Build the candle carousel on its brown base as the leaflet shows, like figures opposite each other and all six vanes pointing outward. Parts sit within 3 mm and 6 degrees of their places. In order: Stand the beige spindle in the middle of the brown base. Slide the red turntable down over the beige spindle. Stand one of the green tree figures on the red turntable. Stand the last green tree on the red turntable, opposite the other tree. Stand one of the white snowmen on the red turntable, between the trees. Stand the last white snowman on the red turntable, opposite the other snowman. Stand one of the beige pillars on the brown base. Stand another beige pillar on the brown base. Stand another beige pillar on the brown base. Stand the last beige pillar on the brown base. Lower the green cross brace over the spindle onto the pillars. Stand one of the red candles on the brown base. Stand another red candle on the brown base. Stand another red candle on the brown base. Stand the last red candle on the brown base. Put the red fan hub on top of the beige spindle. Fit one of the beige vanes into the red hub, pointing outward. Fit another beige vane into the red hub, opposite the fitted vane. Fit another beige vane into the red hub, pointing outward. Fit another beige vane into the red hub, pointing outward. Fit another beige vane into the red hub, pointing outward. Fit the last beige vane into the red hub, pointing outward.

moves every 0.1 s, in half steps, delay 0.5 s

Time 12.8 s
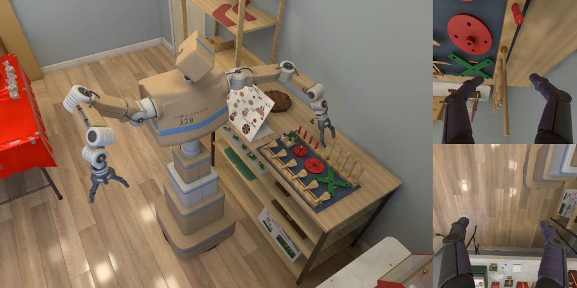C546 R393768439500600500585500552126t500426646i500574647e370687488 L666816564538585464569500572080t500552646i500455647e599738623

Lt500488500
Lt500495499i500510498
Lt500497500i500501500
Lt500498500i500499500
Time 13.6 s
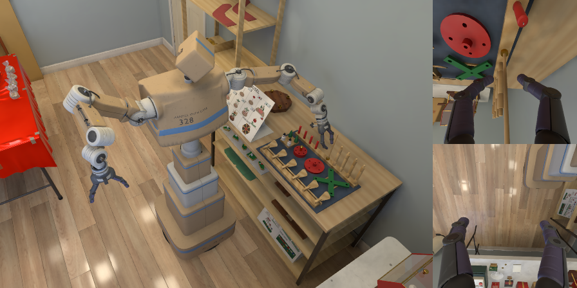C546 R393768439500600500585500552126t500426646i500574647e370687488 L667820563538585463569500572040t500530646i500473647e599740621

L496494500
L496492500
hold
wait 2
L500502500t500494500i500505500
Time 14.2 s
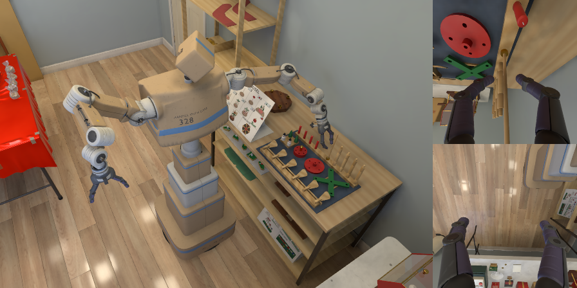C546 R393768439500600500585500552126t500426646i500574647e370687488 L667820563538585463569500572039t500528646i500473647e599740621

L504510496
L508520492t500494500i500505500
L510526490t500494500i500505500
L512528488t500494500i500505500
L510526488t500494500i500505500
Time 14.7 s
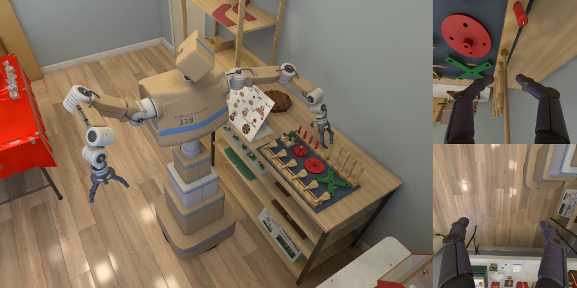C546 R393768439500600500585500552126t500426646i500574647e370687488 L667820563538585463569500572039t500528646i500473647e599739621

L508518492t500494500i500505500
L504510496t500494500i500505500
L500504498t500494500i500505500
L498498500t500494500i500505500
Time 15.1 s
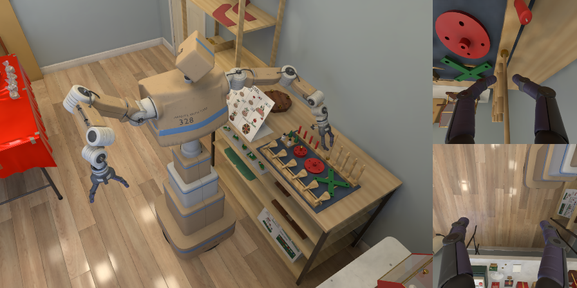C546 R393768439500600500585500552126t500426646i500574647e370687488 L668824562538585463569500572026t500521646i500478647e600741617

L498496500498502500500t500494500i500505500
Lt500497500i500503500
L498496502500500500500t500494497i500510496
Lt500489494i500519491
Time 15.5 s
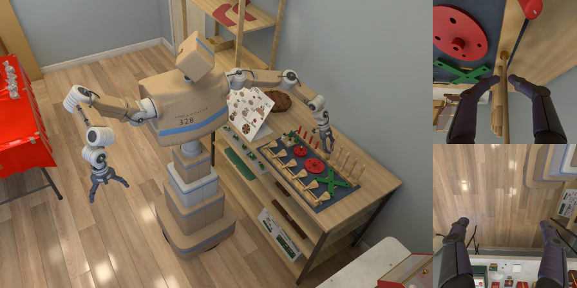C546 R393768439500600500585500552126t500426646i500574647e370687489 L671829560538585463570500572012t500513646i500484647e601744612

Lt500484491i500525487
L498496500
Li500524488
L498490500
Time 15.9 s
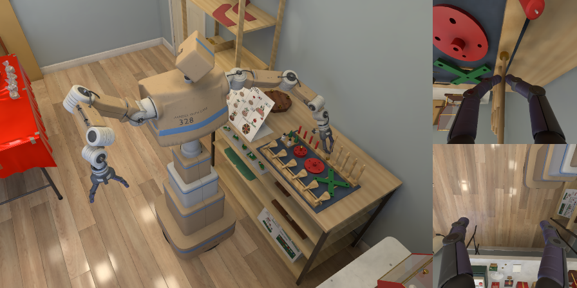C546 R393768439500600500585500552126t500426646i500574647e370687489 L671829560538585462570501571005t500508647i500487648e601744612

L498484502
L498472502
L496460502
L498446500
